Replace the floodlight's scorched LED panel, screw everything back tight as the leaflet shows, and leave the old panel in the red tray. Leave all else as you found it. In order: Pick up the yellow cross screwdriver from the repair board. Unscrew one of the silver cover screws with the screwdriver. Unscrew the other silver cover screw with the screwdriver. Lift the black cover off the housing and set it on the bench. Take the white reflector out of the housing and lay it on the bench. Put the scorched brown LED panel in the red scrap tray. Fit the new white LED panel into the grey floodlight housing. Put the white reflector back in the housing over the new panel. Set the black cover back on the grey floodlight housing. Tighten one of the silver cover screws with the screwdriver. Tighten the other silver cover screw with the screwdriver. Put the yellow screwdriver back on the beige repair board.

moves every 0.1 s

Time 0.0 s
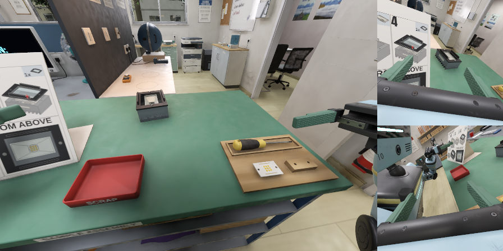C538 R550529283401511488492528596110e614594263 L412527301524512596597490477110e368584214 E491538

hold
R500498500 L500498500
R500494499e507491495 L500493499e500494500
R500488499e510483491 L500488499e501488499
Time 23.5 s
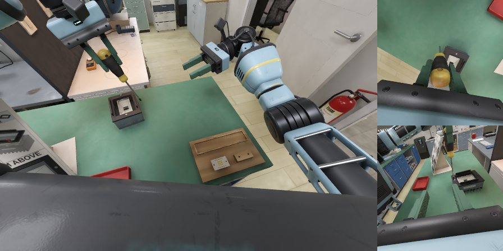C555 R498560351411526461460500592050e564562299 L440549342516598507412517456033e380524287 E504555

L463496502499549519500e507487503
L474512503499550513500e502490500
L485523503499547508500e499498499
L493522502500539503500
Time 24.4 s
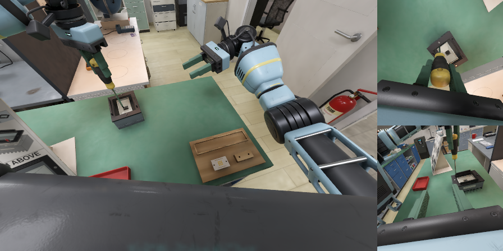C555 R498559351411526461460500592050e564562299 L430557343500600500408500539033e381522288 E504555

hold
L500505498
L501511495
L500513495
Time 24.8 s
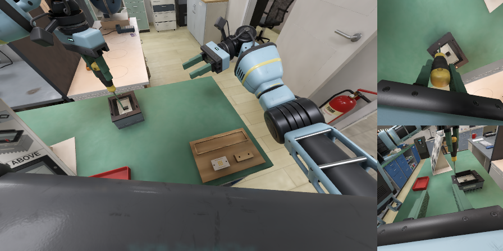C555 R498559351411526461460500592050e564562299 L430560342500600500408500539033e380523287 E504555

L500512496
L500510497
L500508498500496500500
L500507499500477500500
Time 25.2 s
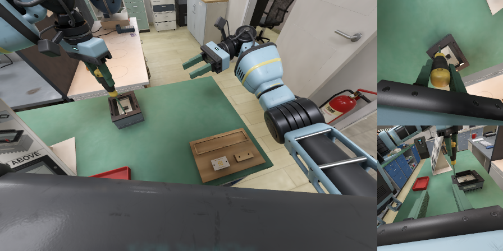C555 R498559351411526461460500592050e564562299 L430565341500600500406500533033e379525286 E504555

L500507499500456500500e499499499
L500505499500446500500e499496498
L500505499500445500500
L500504500500462500500
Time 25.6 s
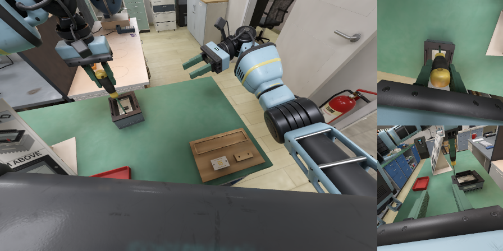C555 R498560351411526461460500592050e564562299 L430565341500600501406500466033e378524286 E504555

L501504500500484500500
hold
hold
L499504500500477499500
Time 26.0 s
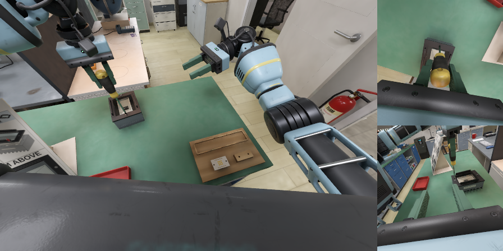C555 R498560351411526461460500592050e564562299 L430565341499600501414500449033e379524286 E504555

L499503499500453499500
L500503499500445499500e498496497
Re498501500 L501503499500444500500
L501503499500443500500
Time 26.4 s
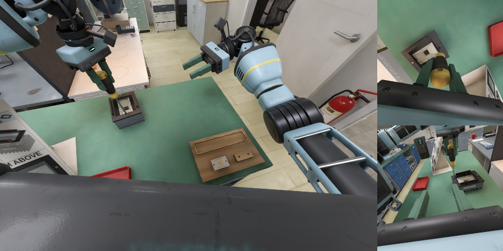C555 R498560351411526461460500592050e563562299 L430565340500600500480500402033e378523285 E504555

L501503499500444500500
L501503499500444500500e500495499
L502503500500443500500
L502503500500443500500
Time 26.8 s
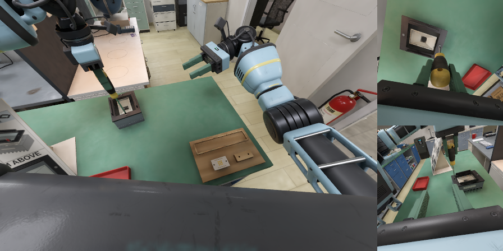C555 R498560351411526461460500592050e563562299 L431565340500600500561501420033e378521285 E504555

L502503501500444500500
L501503501500457500500
L501503501500479500500e500498500
L500503500500494499500
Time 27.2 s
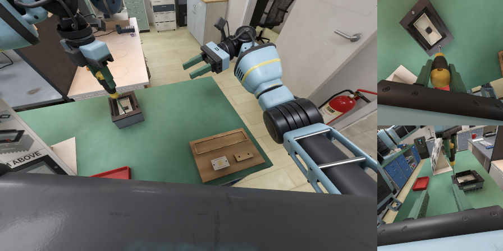C555 R498560351411526461460500592050e563562299 L431565340499600500591501460033e379521285 E504555

hold
hold
L501503500500477500500
L501503500500453500500
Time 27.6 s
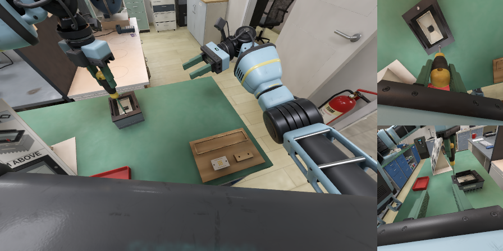C555 R498560351411526461460500592050e563562299 L431565340500600501599501483033e379520285 E504555

L501503501500444500500e502496499
L500503501500442500500
L500503502500441500500
L500503502500440500500e501494498
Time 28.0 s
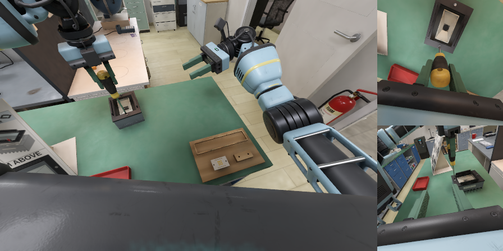C555 R498560351412526461460500592050e563562299 L431565341500600501576500565033e379519285 E504555

L500503502500440500500
L499503501500443500500
L499503501500463500500
L500503501499486500500
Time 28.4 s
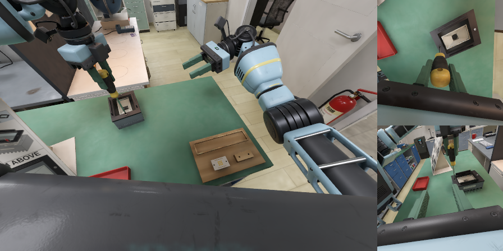C555 R498559351411526461460500592050e563562299 L431565341500600501521499598033e379516284 E504555

hold
L500503500
L500503499500501500500
L500499499500506500500
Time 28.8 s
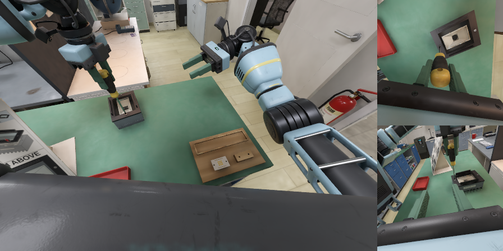C555 R498559351411526461460500592050e563562299 L431565341500600501520499598033e380516284 E504555

L500496500499514500500
L500495500499531499500
L501497499500548499500e499502500
L500499498500556500500
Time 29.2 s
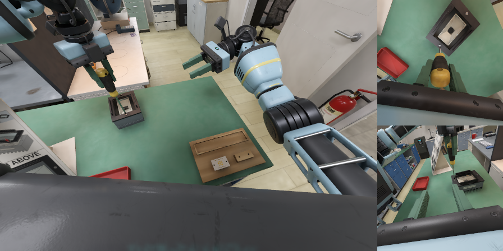C555 R498559351411526461460500592050e563562299 L431564340500600500568500573033e380517284 E504555

L500499498500557500500
L500501499500558500500e498503499
L499500499500558499500
L499499499500558499500
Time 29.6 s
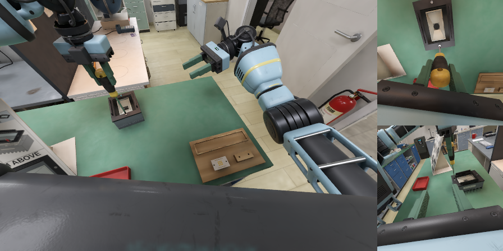C555 R498559351411526461460500592050e563562299 L431564340500600500600500495033e379519284 E504555

L498500499500558500500
L498500499500558500500e499503500
L499500500500558500500
L499500500500558499500
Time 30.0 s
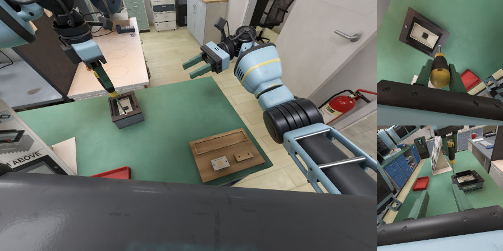C555 R498560351411526461460500592050e563562299 L431564340500600501569501427033e379521285 E504555

L498501500499558500500e499502500
L498500501499558500500
L500499501500558499500
L499500501500558499500
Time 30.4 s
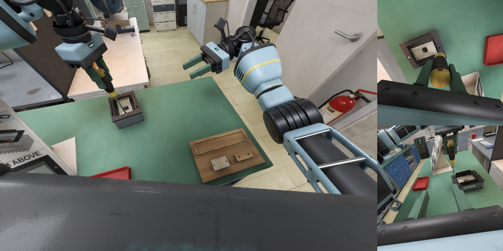C555 R498560351411526461460500592050e563562299 L430564340500600500478500403033e378523285 E504555

L499500501500558500500e500503501
L500500502500558500500
L501500502500558500500
L500500502500558500500e502500502
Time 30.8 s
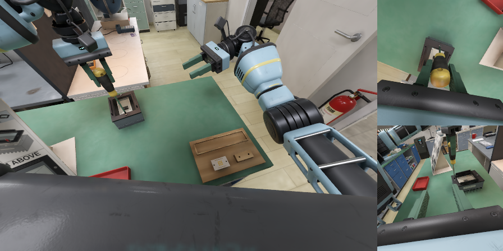C555 R498559351411526461460500592050e563562299 L430563340500600501416500445033e378524286 E504555

L500500501499558500500
L501499501500558500500
L501501501500556500500
L501500501500536500500
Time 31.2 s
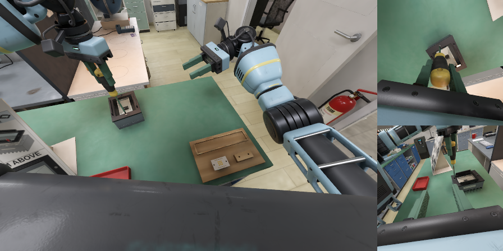C555 R498560351411526461460500592050e563562299 L430564341500600500406500534033e379526286 E504555

L501500500500514500500
hold
hold
hold
L499503500500499500500
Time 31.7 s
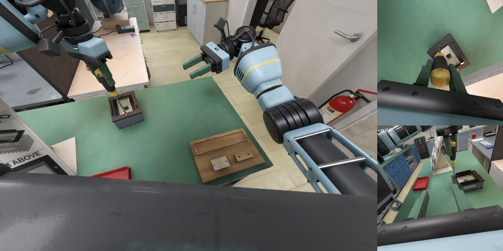C555 R498560351411526461460500592050e563562299 L430564341500600501408499539033e379526287 E504555

L499507500500494500500
L499506500500474500500e499499499
L499503500500453500500e499495498
L499503499500443500500
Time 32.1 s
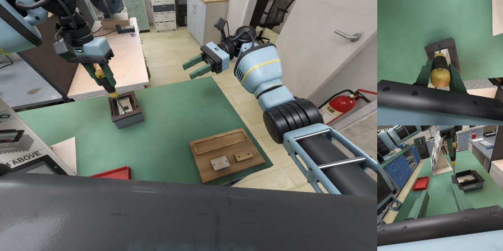C555 R498560351412526461460500592050e563562299 L430565341500600501400500503033e379525286 E504555

L499503499500442500500
L499503499500443500500
L500503499500443500500e499496498
L500503499500443500500
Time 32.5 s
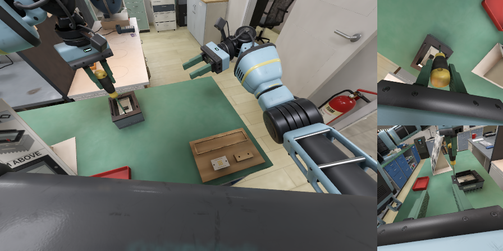C555 R498560351411526461460500592050e563563299 L430565341500600500440500420033e378524286 E504555

R500500500 L501503499500443500500
L501503499500443500500
L501502499500443500500
L501502499500443500500e499495498
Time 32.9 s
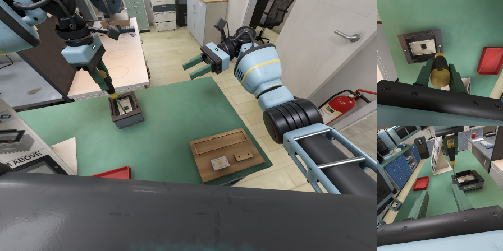C555 R498560351412526461460500592050e563562299 L430565340500600500521500402033e378524285 E504555

L502502499500442500500
L502502500500442501500
L502502500500443501500
L501502500500443500500e500495500
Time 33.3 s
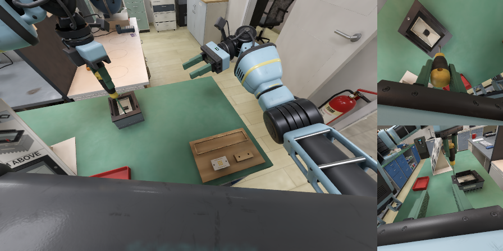C555 R498559351411526461460500592050e563562299 L431565340500600500582500443033e378522285 E504555

L501502501500441500500
L502502501500440500500
L502502501500440501500e503495500
L501502501500441501500
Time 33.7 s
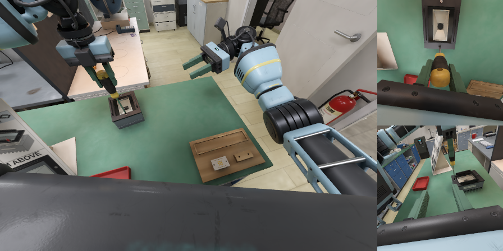C555 R498560351411526461460500592050e563562299 L431565340500600500596500527033e379519285 E504555

L500502502500440500500
L500502502500440500500e502495500
L500502502500440500500
L500500501500454500500
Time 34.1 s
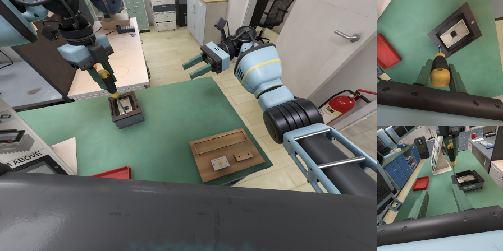C555 R498560351411526461460500592050e563562299 L431565341500600500531500595033e380517285 E504555

L500497500500483500500
L500494500500514500500
L500495499500539500500
L501499498500553500500e499501499
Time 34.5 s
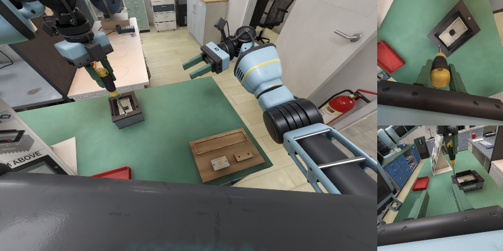C555 R498560351412526461460500592050e563562299 L431564341500600500558500581033e380518285 E504555

L500500498500557500500
L500499499499558500500
L499499499499558499500
L499501499500558499500e498505500
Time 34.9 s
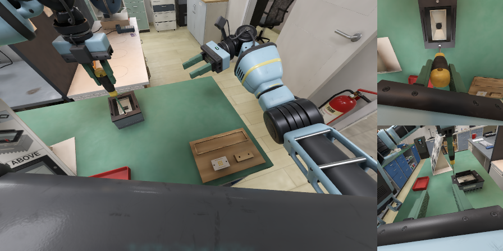C555 R498559351411526461460500592050e564562299 L431563340500600500600500508033e379519285 E504555

L498500499500558499500
L499500499500558500500
L499500500500558500500e499502500
L499500500500558499500
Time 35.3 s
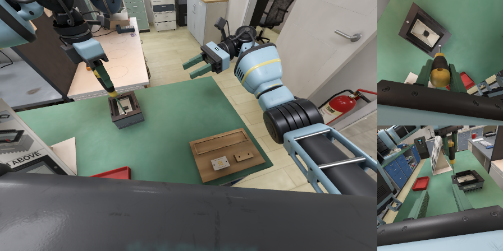C555 R498559351411526461460500592050e564563299 L431563340500600500570500428033e379521285 E504555

L498500500500558499500
L498501501500558500500
L499499501500558500500e501502502
L499500501499558500500
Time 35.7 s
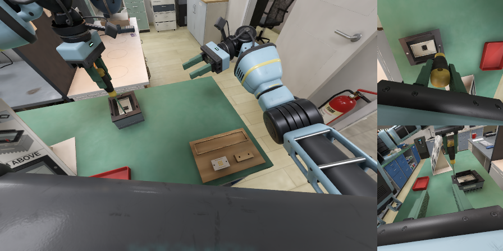C555 R498559351412526461460500592050e564562298 L430563340500600500490500401033e378522285 E504555

L499499501500558500500
L500499502500558499500e501500501
L500500502500558500500
L500500501500558500500
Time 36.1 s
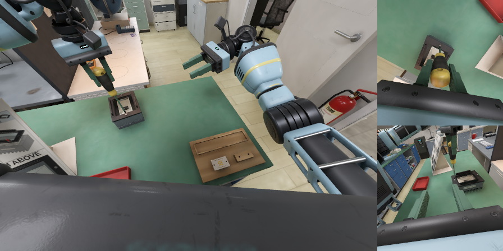C555 R498559351411526461460500592050e564562299 L430563341500600501417500444033e379524286 E504555

L500501501499558500500
L501500501499558500500e501501501
L501500501500558499500
L501500501500547499500
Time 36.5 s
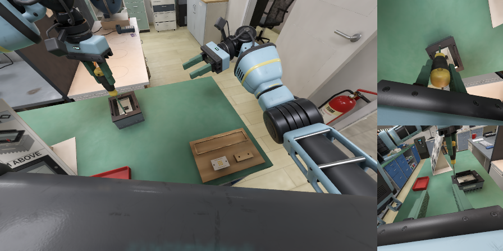C555 R498560351411526461460500592050e563562299 L430564341500600500403500526033e379525286 E504555

L500500501500524500500
hold
L500499500
L500500499500500500500
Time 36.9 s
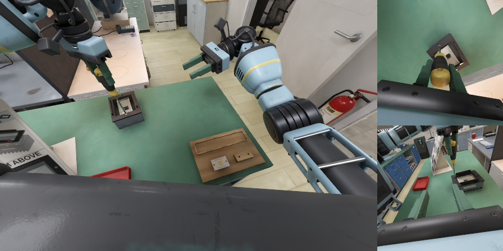C555 R498560351411526461460500592050e563562299 L430564341500600500407500538033e379526287 E504555

hold
L500500500
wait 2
L500504500
L500507500500495500500
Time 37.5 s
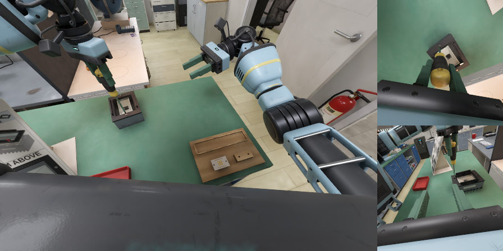C555 R498560351411526461460500592050e563562299 L430565341500600500407500537033e379526287 E504555

L500506500500474500500
L500503500500452500500
L499503499500443500500e498495497
L499503499500443500500
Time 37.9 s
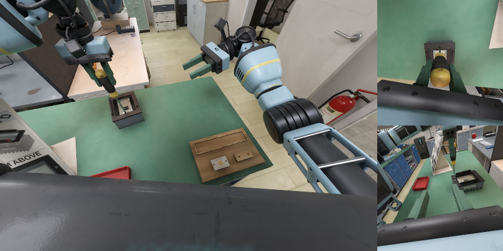C555 R498560351411526461460500592050e563563299 L430565341500600500405500469033e379526286 E504555

L500503499500443500500
L500502499500443501500
L500502499500443500500
L500502498501443500500e498495497
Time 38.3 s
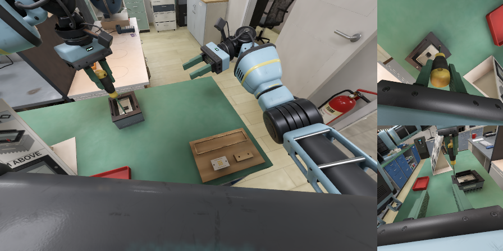C555 R498560351411526461460500592050e563562299 L430565341500600500460500408033e378525286 E504555

L501502498501443500500
L501502499500443500500
L502502500500443500500
L502502500500443501500
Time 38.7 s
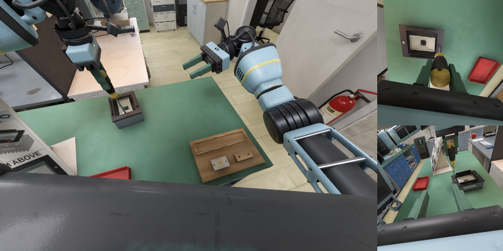C555 R498560351411526461460500592050e563562299 L430565340500600500543500410033e378523285 E504555

L502502500500443501500e500496499
L501502500500443500500
L501502500500443500500
L502502501500442500500e500494500
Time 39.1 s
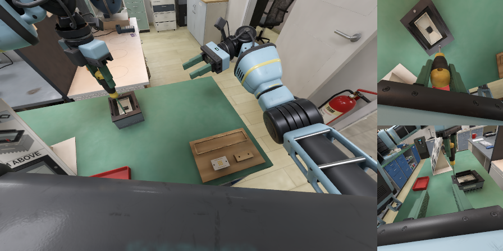C555 R498560351411526461460500592050e564562299 L431565340500600500596500473033e379522285 E504555

L502502501500440501500
L501502501500440501500
L501502502500440500500
L500502502500440500500e501495498
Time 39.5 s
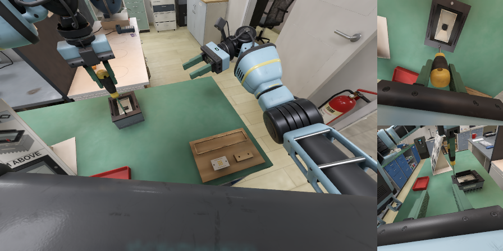C555 R498560351411526461460500592050e563562299 L431565341500600500581500559033e379520285 E504555

L500502502500440500500
L500502501500441501500
L500500501500455501500
L500496500500483500500
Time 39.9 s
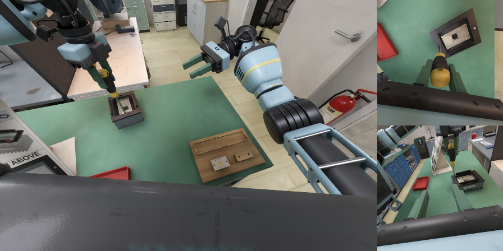C555 R498559351411526461460500592050e564562299 L431564341500600500522500598033e380517285 E504555

L500494500500513500500
L501495499500538500500e499498498
L501499498500553499500e499502500
L500500499500558499500
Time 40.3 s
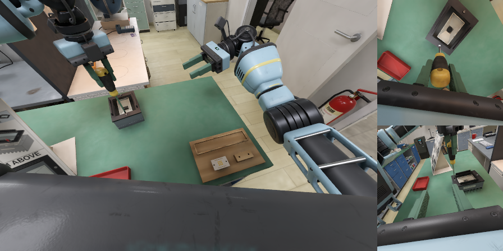C555 R498559351411526461460500592050e563562299 L431563340500600500573500568033e380518285 E504555

L499501499500558500500
L499500499500558500500e499503500
L499500498500558500500
L499499499500558499500
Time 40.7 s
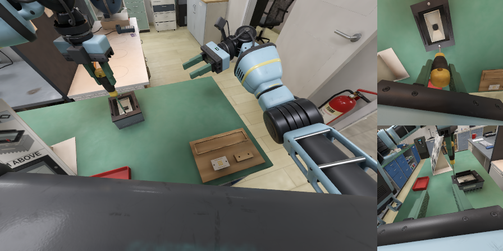C555 R498560351411526461460500592050e563562299 L431563340500600501599500488033e379520285 E504555

L499500499499558499500e499503501
L498500500500558500500
L498500500500558500500
L499500500500557500500
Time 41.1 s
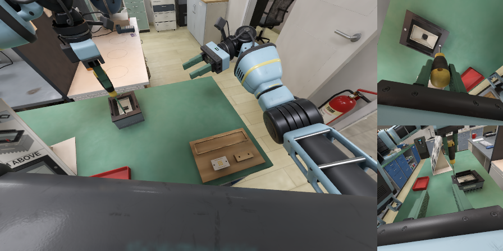C555 R498560351411526461460500592050e563562299 L430563340500600500563500422033e379522285 E504555

L499500501500558499500e500503501
L499500501499558499500
L499499501500558500500
L499500501500558500500e500500500
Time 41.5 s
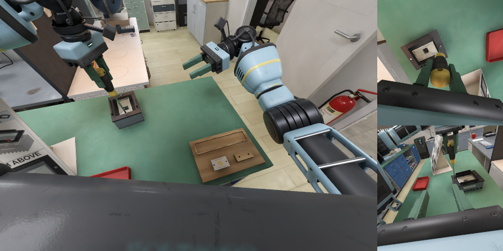C555 R498560351411526461460500592050e564562299 L430563340500600500481500402033e378524285 E504555

L499500501500558500500
L500499502500558500500
L501501502499558500500
L501500502499558500500
